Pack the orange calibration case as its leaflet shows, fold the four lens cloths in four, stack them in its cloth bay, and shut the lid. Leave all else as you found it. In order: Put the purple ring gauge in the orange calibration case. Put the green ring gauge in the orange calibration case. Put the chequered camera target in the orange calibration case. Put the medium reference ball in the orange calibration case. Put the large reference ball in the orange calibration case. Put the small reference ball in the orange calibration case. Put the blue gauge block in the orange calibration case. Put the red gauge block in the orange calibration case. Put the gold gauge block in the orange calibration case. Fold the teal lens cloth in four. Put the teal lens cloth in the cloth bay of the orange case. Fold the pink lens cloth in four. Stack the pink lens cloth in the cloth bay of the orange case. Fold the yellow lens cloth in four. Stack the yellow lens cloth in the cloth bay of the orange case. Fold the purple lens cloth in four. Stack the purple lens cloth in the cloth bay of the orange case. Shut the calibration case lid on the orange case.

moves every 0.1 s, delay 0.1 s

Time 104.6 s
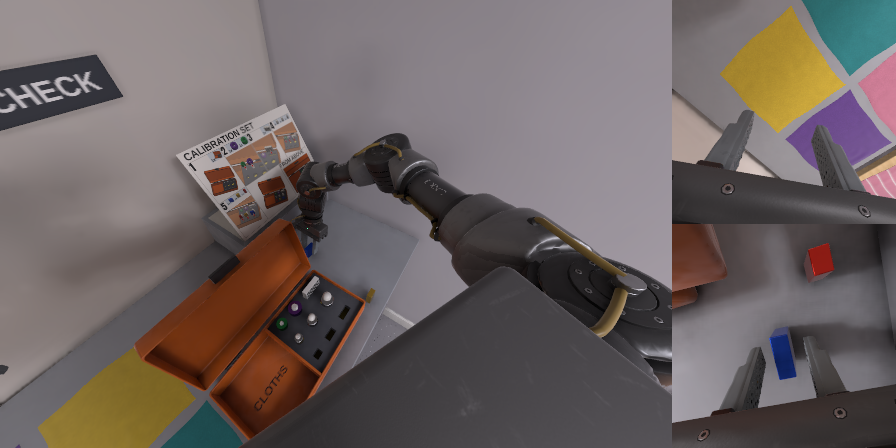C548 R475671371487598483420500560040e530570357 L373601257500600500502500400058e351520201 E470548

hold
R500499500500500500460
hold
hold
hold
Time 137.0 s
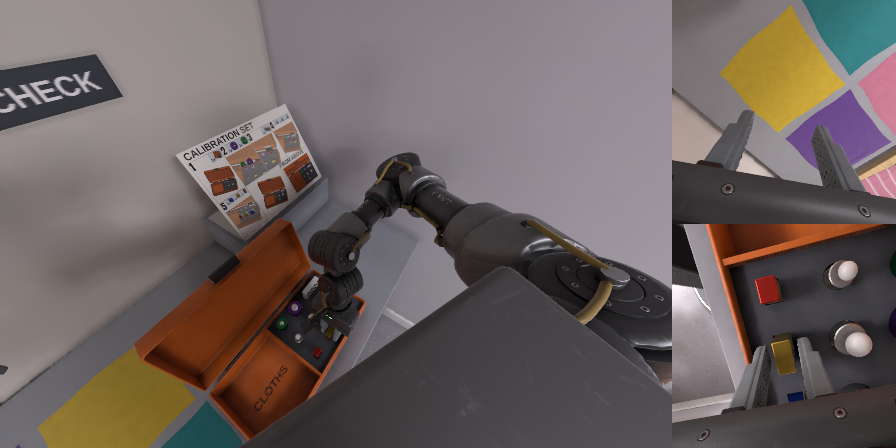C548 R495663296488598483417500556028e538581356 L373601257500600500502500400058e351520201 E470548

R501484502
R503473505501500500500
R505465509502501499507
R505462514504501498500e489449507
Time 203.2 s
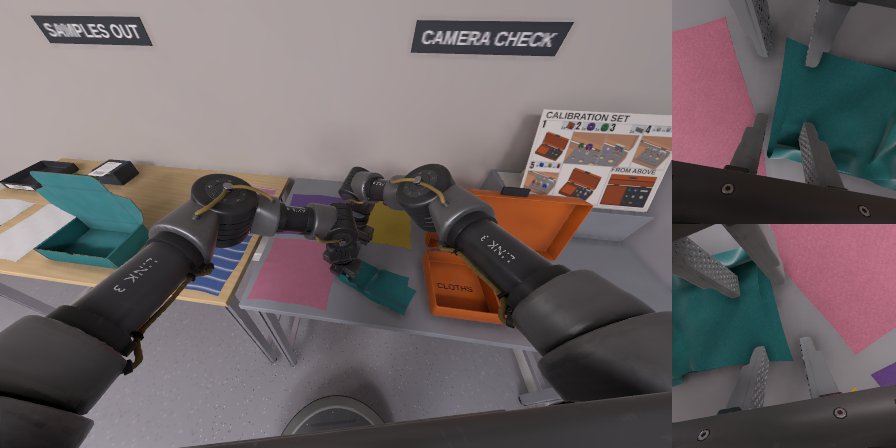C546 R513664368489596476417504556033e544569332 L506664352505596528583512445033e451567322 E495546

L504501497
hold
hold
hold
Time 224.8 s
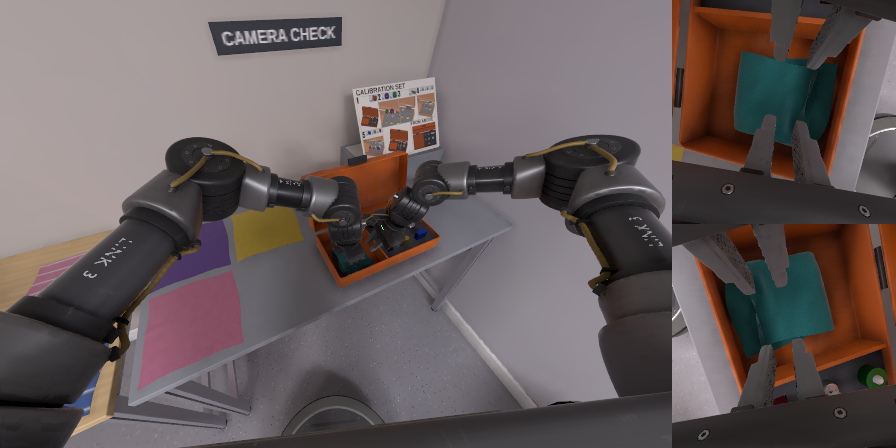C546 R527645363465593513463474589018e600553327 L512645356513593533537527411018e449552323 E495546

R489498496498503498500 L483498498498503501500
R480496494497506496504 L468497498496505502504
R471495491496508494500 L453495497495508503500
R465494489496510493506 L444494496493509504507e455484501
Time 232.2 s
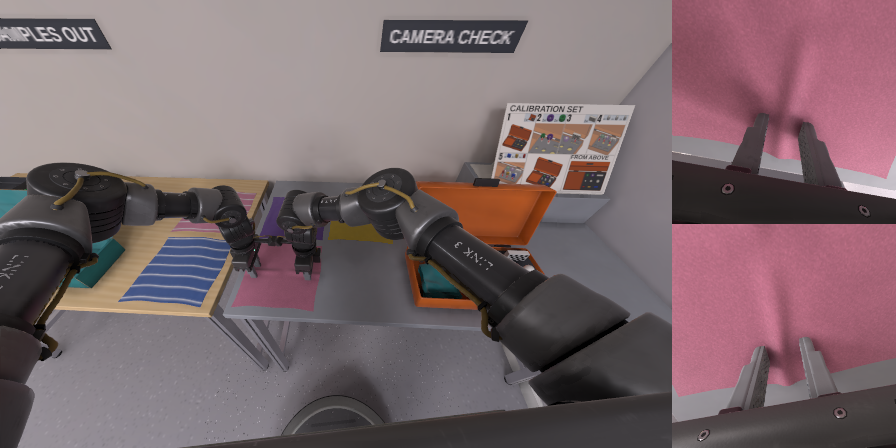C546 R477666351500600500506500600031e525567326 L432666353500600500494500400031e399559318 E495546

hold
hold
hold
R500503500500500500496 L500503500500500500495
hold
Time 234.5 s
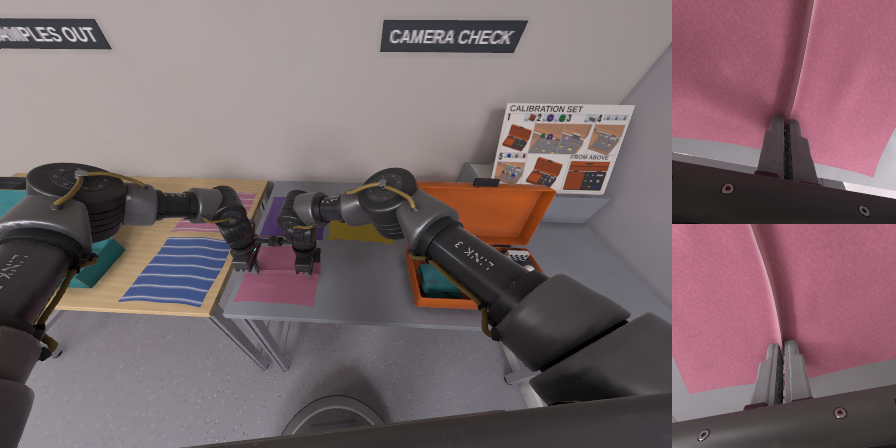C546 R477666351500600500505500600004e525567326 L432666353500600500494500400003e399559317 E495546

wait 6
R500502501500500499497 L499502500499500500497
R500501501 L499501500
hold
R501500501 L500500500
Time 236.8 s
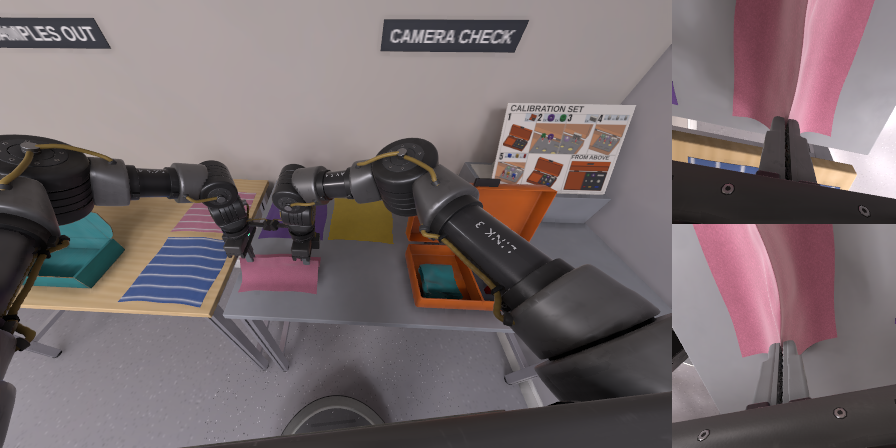C546 R477647350499600500506500600002e530554328 L433647353500600501494501400002e395546315 E495546

R507471482500508500500e513472503 L509472494500508500500
R508474478499510500500e513472502 L511475493499510500500
R509480474499512500500e512475501 L512480492499512500500
R509486472499513500500e512481501 L513485491500513500500
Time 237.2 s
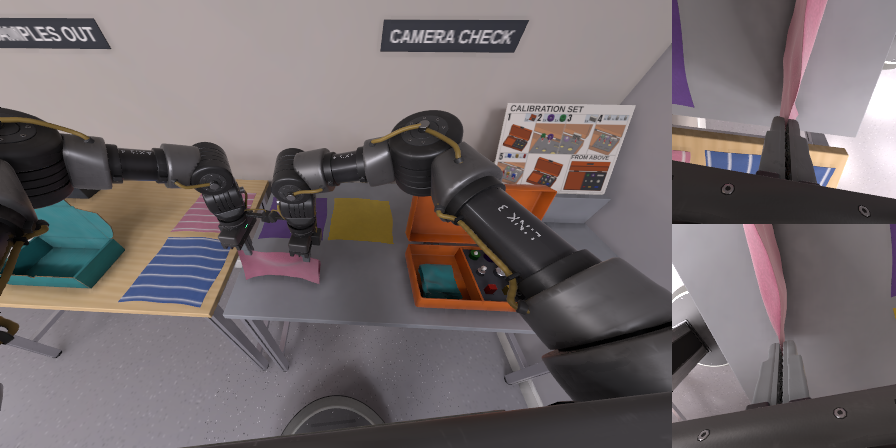C546 R479635344499600500517500599002e535544330 L436635351500600500484500401002e395537314 E495546

R510492471500513499500 L514491490500513500500
R509497471500513500500 L515497490500513500500
R508499472499513500500e506496501 L515499491500513500500
R507501474499512500500e504492500 L514500492500512499500
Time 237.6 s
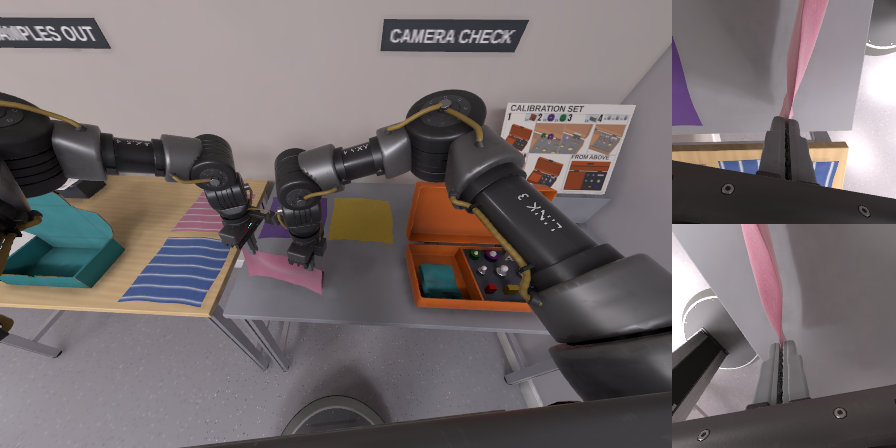C546 R483631333500600501534499594002e539539330 L441631347500600500467500406002e398533314 E495546

R506500477499510500500e501493499 L513500492500510499500
R505500480500509500500 L511500493500509500500
R503500486500507500500 L508500495500507500500
R503500491 L506500497500505500500
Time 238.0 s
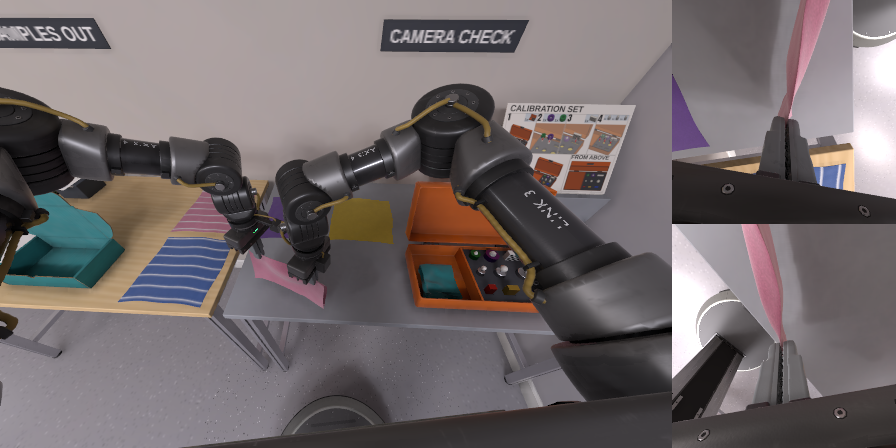C546 R485631323499600500547500588002e541537330 L446631344501600500454501411002e400533315 E495546

R502500495499502500500
R500500498
hold
hold
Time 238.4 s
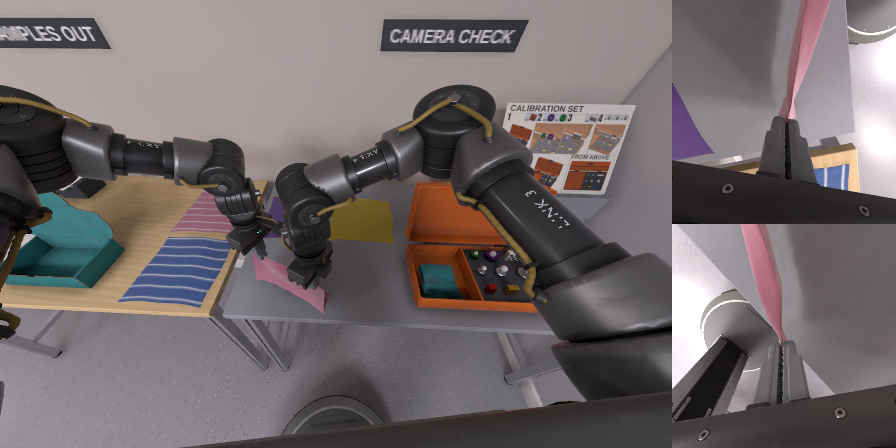C546 R486631321499600500551501586002e541537330 L447631343501600500450501413002e401533315 E495546

hold
hold
hold
hold
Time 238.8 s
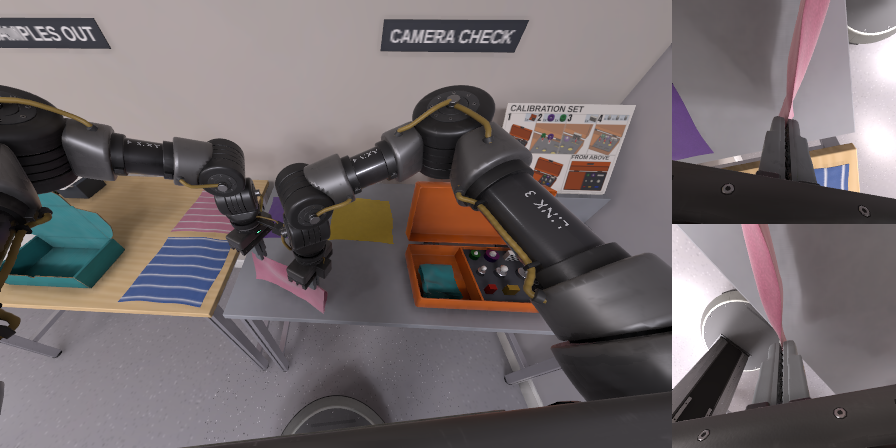C546 R486631321499600500551501586002e541537331 L447631343501600500450501413002e401533315 E495546

hold
hold
hold
hold
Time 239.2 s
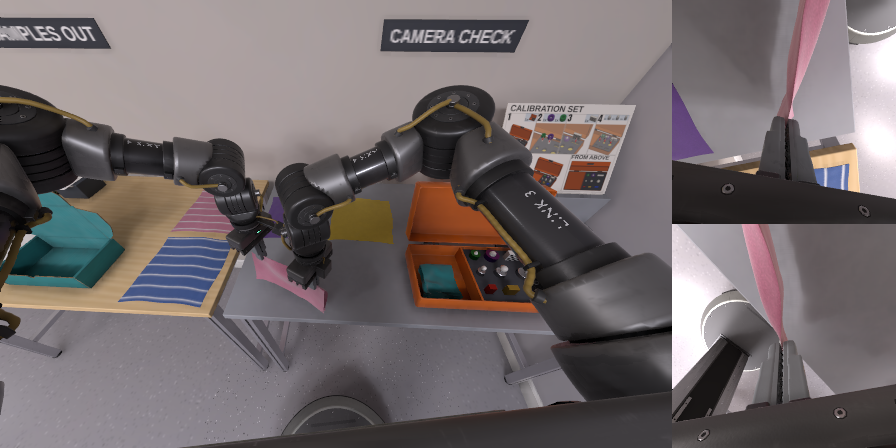C546 R486631321499600500551501586002e541537331 L447631343501600500450501413002e401533315 E495546

hold
hold
R501505501 L501505500
R502510502501499499500 L502510500499500501500
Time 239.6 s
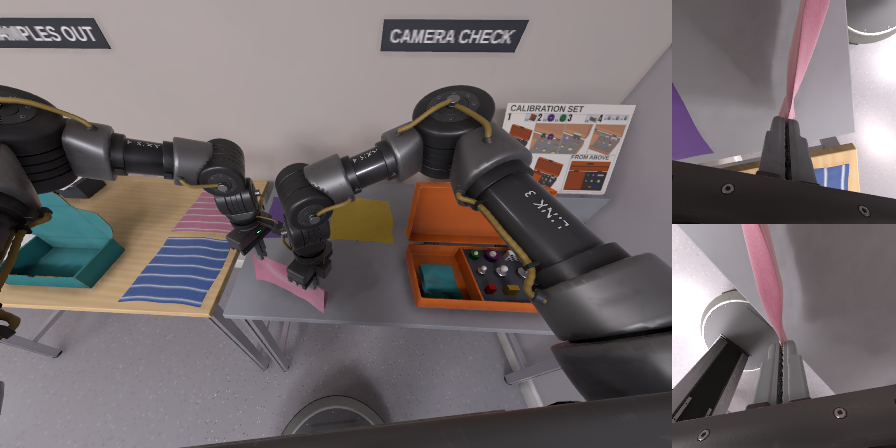C546 R486631321499600500551501586002e541537331 L447631343501600500450501413002e401533315 E495546

R503515503 L502514502
R503516505500500500500 L503516505499501501500
R505517509499500501500 L505517509499500501500
R507517513498500501500 L508517512499500501500
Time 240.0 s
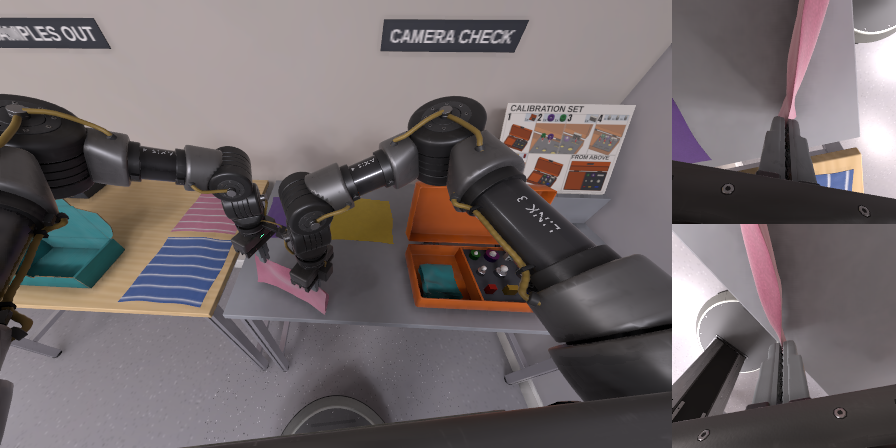C546 R487637322500600500550500586002e541541331 L448637345500600499450499414002e403536317 E495546

R510518516498500501500 L510518515499500501500
R511518517 L510518518499500501500
R511520518499500502500 L510520518498500501500
R511521519498500502500 L510521518498500501500
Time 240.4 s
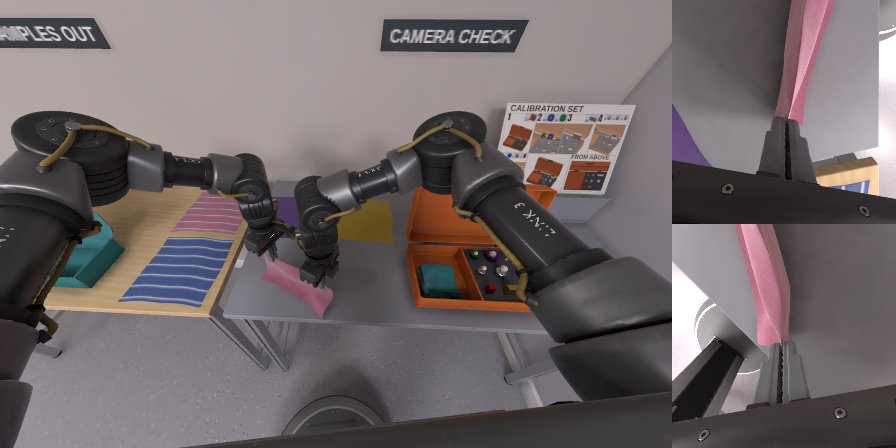C546 R491645329499600497550503587002e546548333 L452645352498600496450496414002e413544321 E495546

R511522519e510514502 L511523519498500501500
R511522519498500501500e508513502 L512522520499500501500
R511522519498500501500e507514502 L512522520499500501500
R511522519e508515501 L511521519499500501500
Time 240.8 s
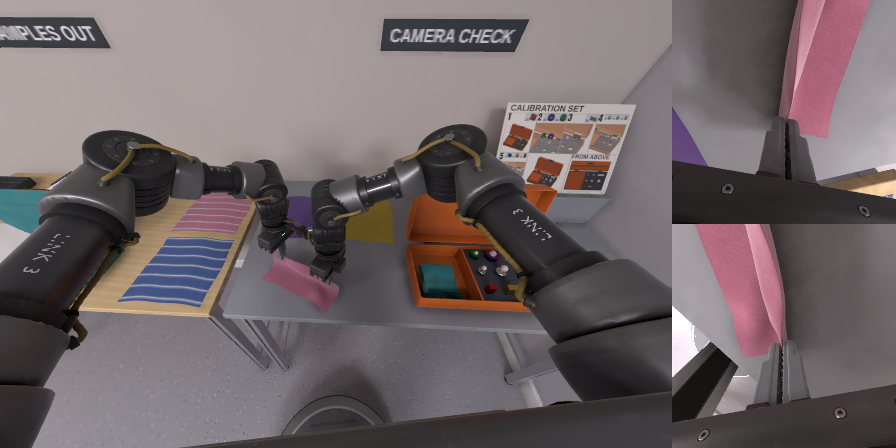C546 R495654337497600494550507586002e550554334 L457654359497600494450493414002e425552323 E495546

R511520518499500501500e506514501 L511520518499500501500
R511518517499500501500e506513500 L510518517499500501500e534526501
R509514516499500501500e504509500 L509514516499500501500e535526498
R508515513499501501500 L508515513e534529497
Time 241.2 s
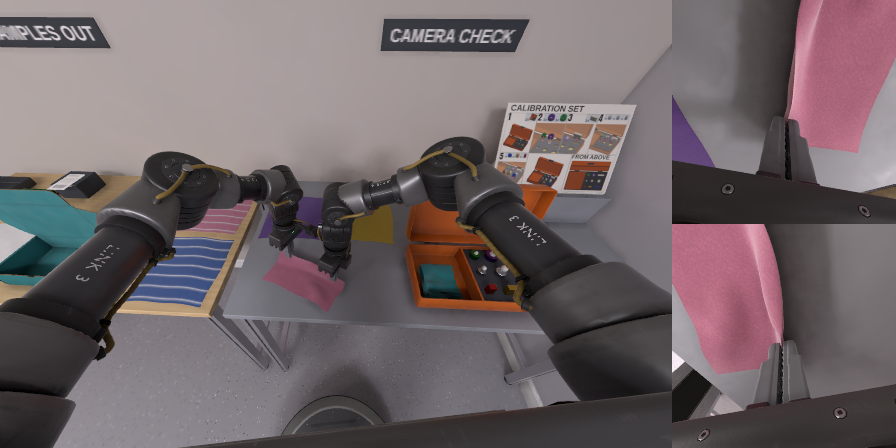C546 R499660343496600492550509586002e551558334 L460660365496600492450491414002e434559324 E495546

R506509512 L507511511500500501500
R506507510 L506508510
R504504506 L504504506
hold
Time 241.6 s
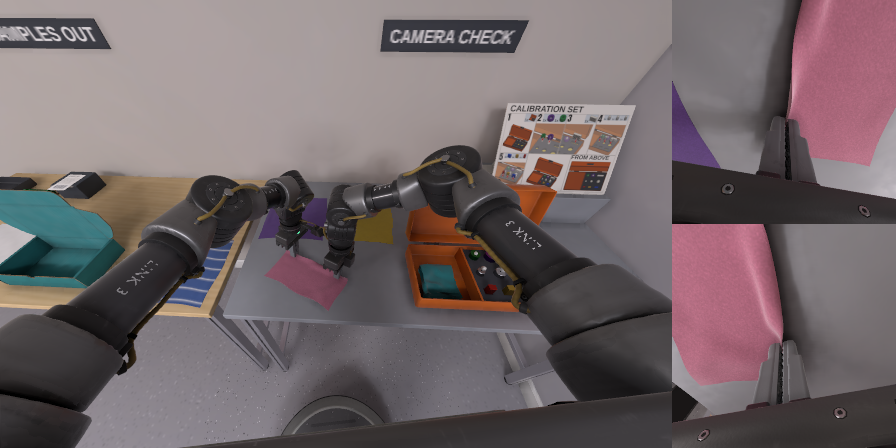C546 R501665347495600492550510586002e552561334 L463664369495599491450490414002e447568322 E495546

hold
hold
hold
hold
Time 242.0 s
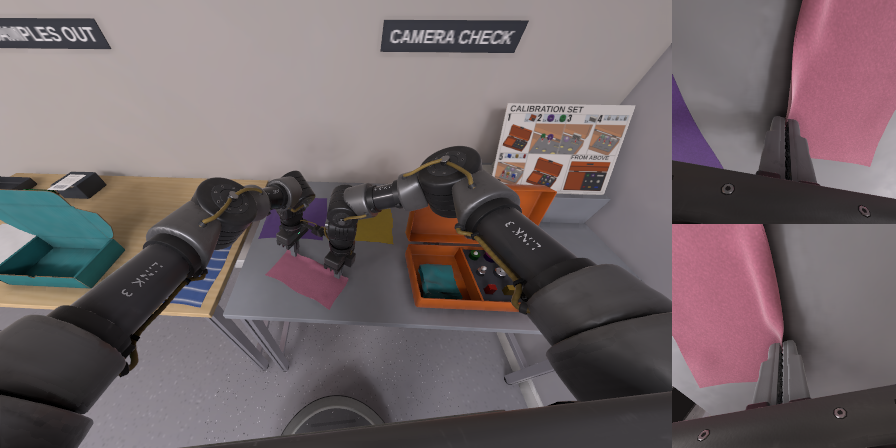C546 R502665348495600492550510586002e553561334 L463665370495599491450490414002e448569322 E495546

R501500501499499500510 L501500502499500500510
R502499503499499500520 L502501504499501500520
R502499504 L503501504
R503499505500500500514 L503500505500500500513
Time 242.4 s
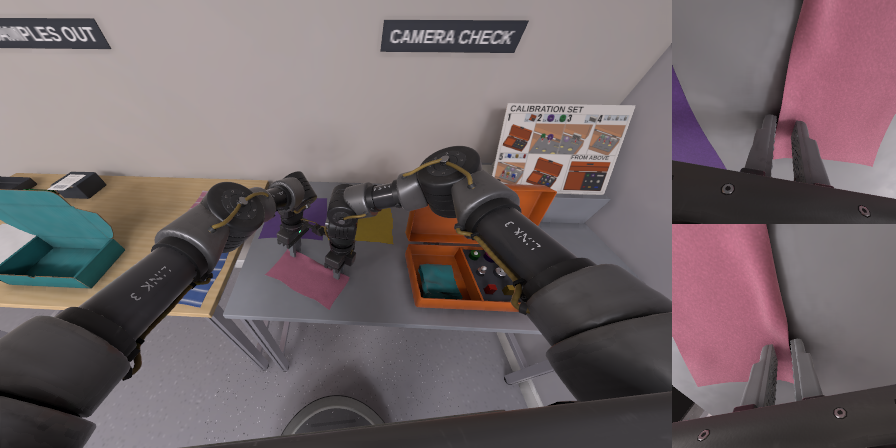C546 R502664349495599491549510586022e552561334 L464665371495599490450489414022e453572320 E495546

R503500505 L503499505
R503499504 L503498505
R502497503 L502497503
R501494502 L502494502
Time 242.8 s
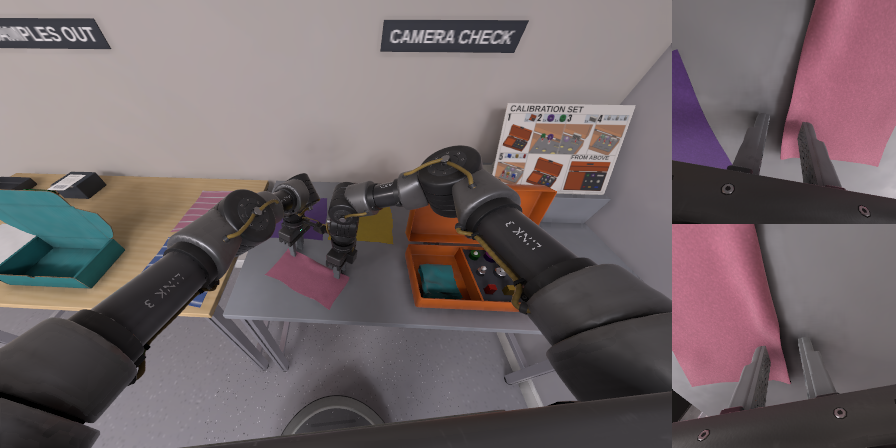C546 R503664350495599491549510586030e553561334 L465664373495599490450489414030e456573319 E495546

R500488501 L501488501
R500483500500499500503 L500484499500499500503
R503483501500495501500 L499484493500495500500
R506486502500490501500 L499487486500489499500
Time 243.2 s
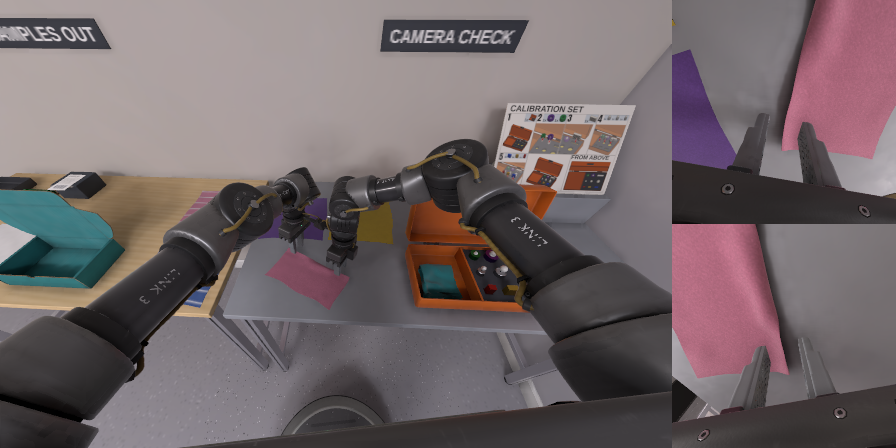C546 R503659351495599491547510587033e554557334 L465659372495599490452489413033e454568321 E495546

R508489503501486501500 L501488482501486498500
R507490504502484501500 L503488480501484498500
R506490504503484501500 L505488479501484497500
R505490503502483502500e505485500 L508489477500483496500e461489501
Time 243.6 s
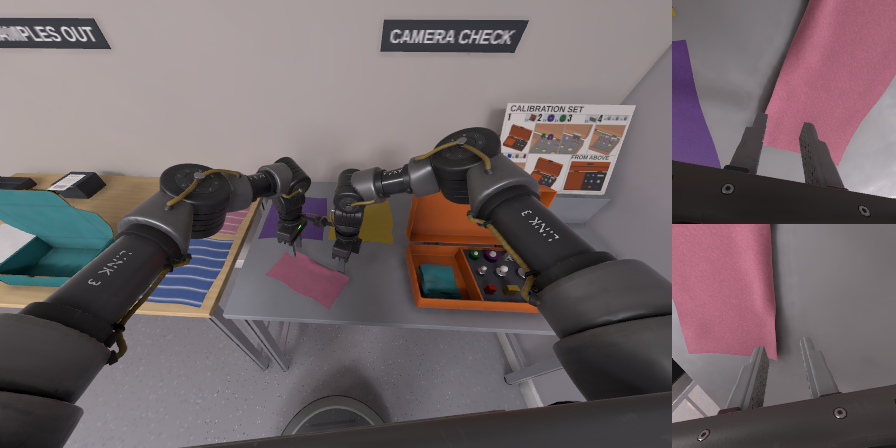C546 R506655352495600492532509594033e557554334 L466655366499600491468491406033e440563323 E495546

R505490503502482503500 L509490475500482496500e465489501
R505491502502482504500 L511491473500481496500e467494498
R503491501502482504500 L513491474501480495500e469500498
R502492500502481504500 L514492475501480495500
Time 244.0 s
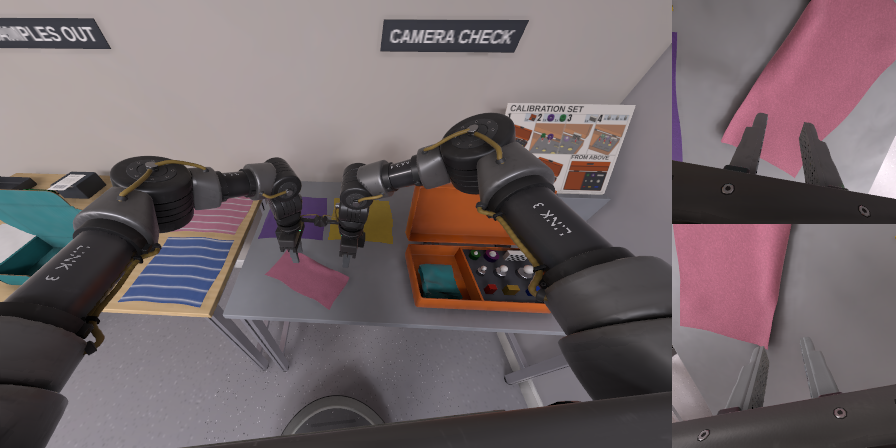C546 R508651353493600494508507599033e559548334 L469651357506600493491494401033e425559323 E495546

R500492499502480505500 L515492475502480495500
R500493498502480505500 L516493476502480495500
R500496497501480505500 L518496476502480495500
R499498496501481505500 L519499477502480496500
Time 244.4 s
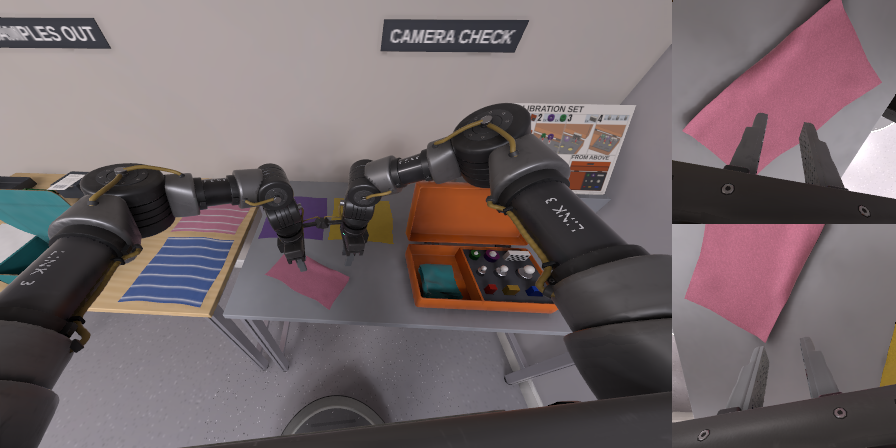C546 R508649353488599494481504598033e562545334 L475648347513599499518496402033e415561322 E495546

R498500495500481505500 L519501478503480496500
R498501494500480505500e509505501 L519501480503480496500
R498501493500480505500 L519501481503480497500
R498502492500481505500 L519502483503481498500
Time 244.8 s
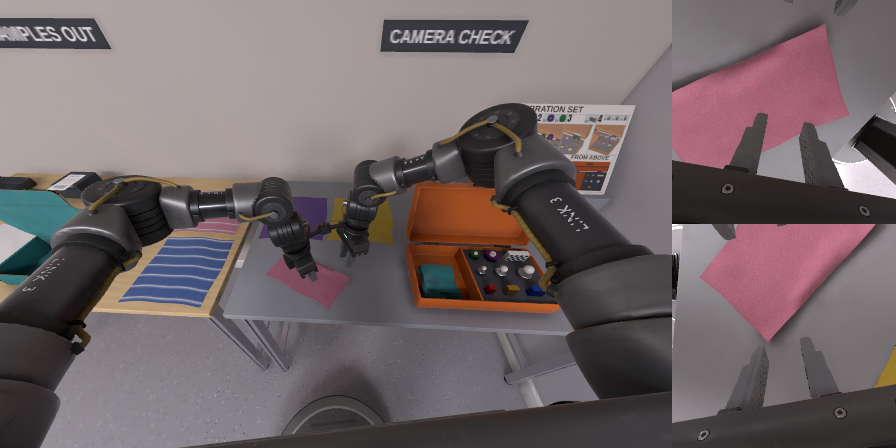C546 R507649351484598490456502590033e565545334 L482649339518598507543499410033e413567321 E495546

R498503491500481504500 L519503484504481498500e514502503
R498503491500481503500 L517503485503481498500e519493505
R498503491500482503500 L516503486503482499500e523493505
R499503491500483502500 L514503488502482500500e526492505
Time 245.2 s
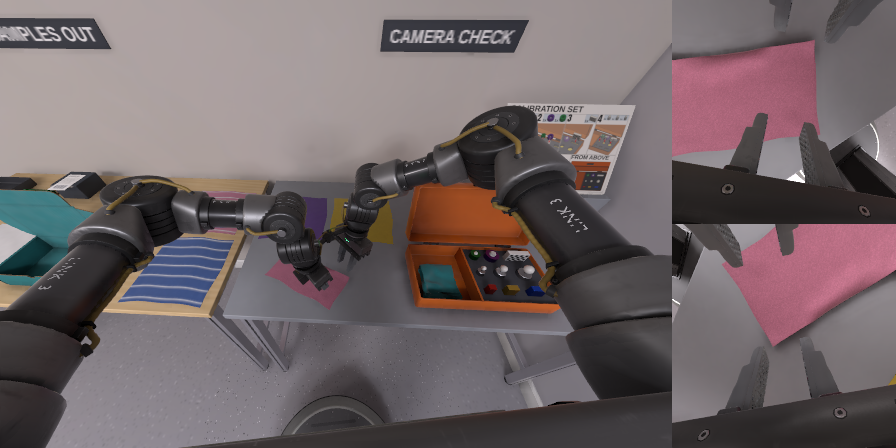C546 R506649348482597486434499575033e565545334 L489649333517597516565501424033e418567322 E495546

R499503491500483502500e499505501 L514504489501483501500e530493504
R499504492501483501500e498507501 L513504490501484501500e529494503
R499504494501484501500e496504500 L511504490501484501500e528492502
R500505495501487501500 L508504491501486501500e525490502
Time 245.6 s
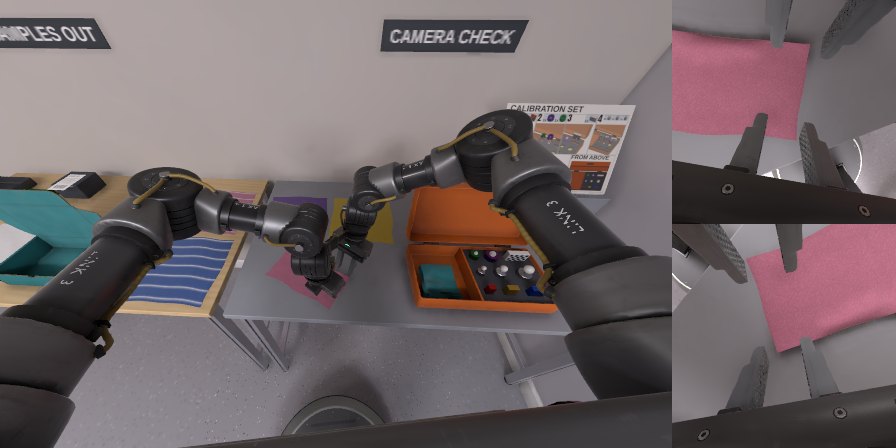C546 R506651344483597482419497558033e565547334 L495651329512597521580503440033e429564323 E495546

R499503497500491501500 L505502495500491501500e518492501
R500501498500496500500 Le509496500
L500500500
hold
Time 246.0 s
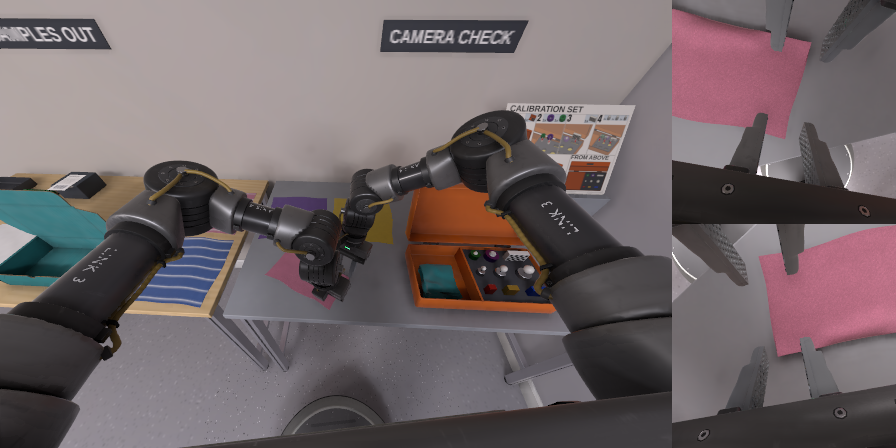C546 R506652343484597481413496549033e563547335 L496652327509597523586504450033e436562324 E495546

hold
R499502498500501500500 L499503498
R499506496500502500500 L498506496500501500500
R498511494500503500500 L496511494500502500500
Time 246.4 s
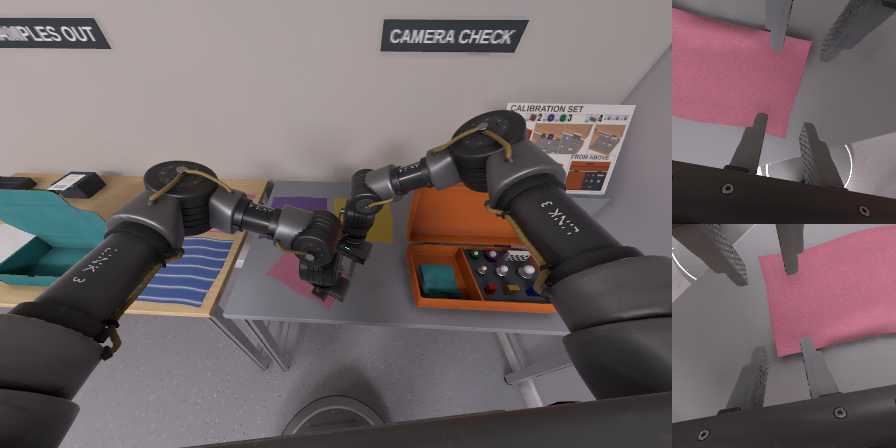C546 R506653343484597481414496550033e563547334 L496653327509597523586504449033e436562324 E495546

R497514494500503500500 L495514494
R497516495500503500500 L495517494500502500500
R498517497 L496518496500502500500
R499516498500501500500 L498516498
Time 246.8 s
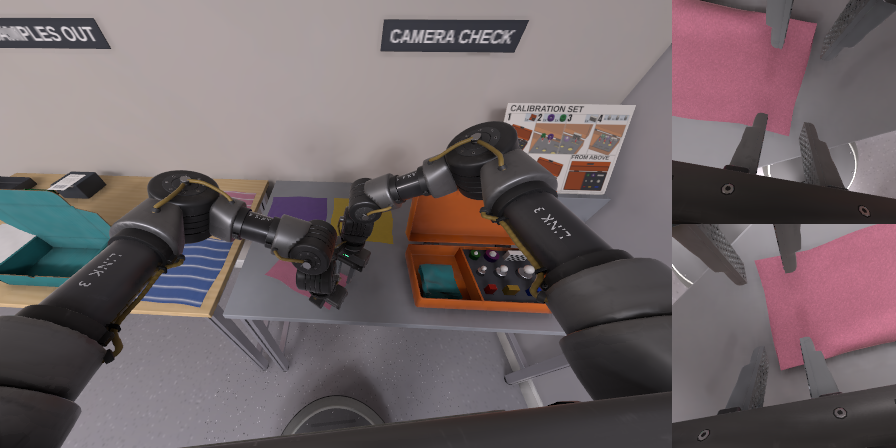C546 R505658341484597482416496554033e562551335 L495658324509597522585504447033e435566323 E495546

R499515499 L500515499
R500511500e501514500 L501512500
R500508500e504514499 L500508500
R500504500e504509499 L500504500
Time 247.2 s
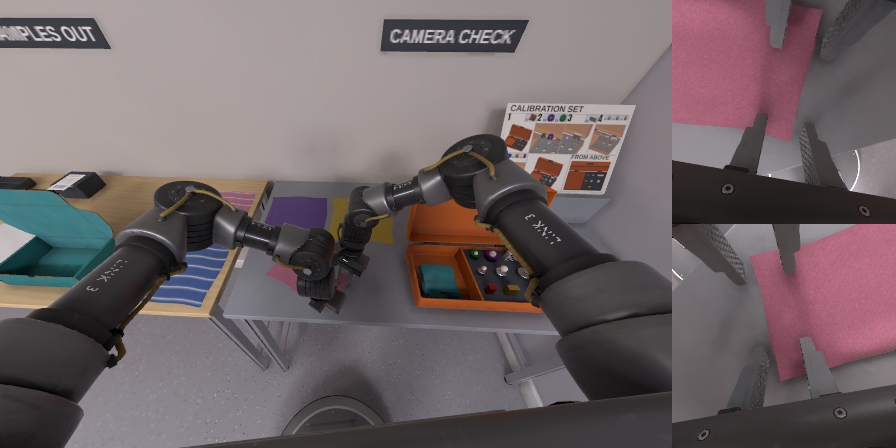C546 R505663340484597482416496554033e562557335 L494664324509597522584504446033e434571322 E495546

Re500502500
hold
hold
hold
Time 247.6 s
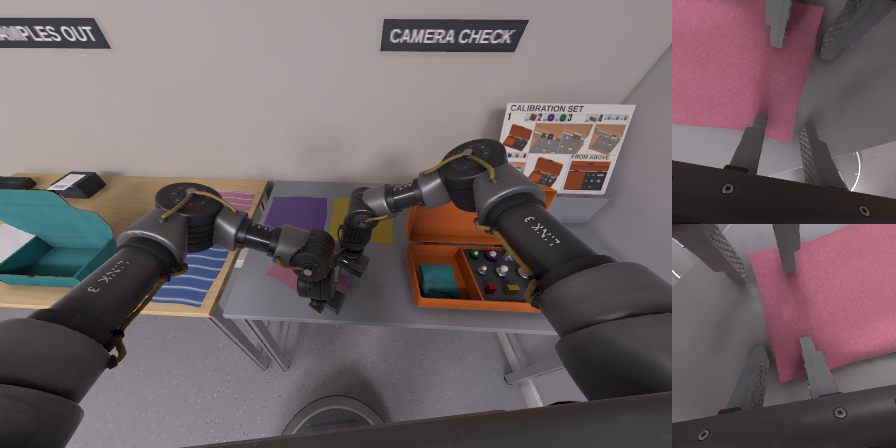C546 R505664341484597482416496554033e562558335 L494664324509597522584504446033e434572322 E495546

L500500500
R500502499 L500501500
R500503499 L500502500
R499503499 L500503500
R499503500 L500503501
R499503499
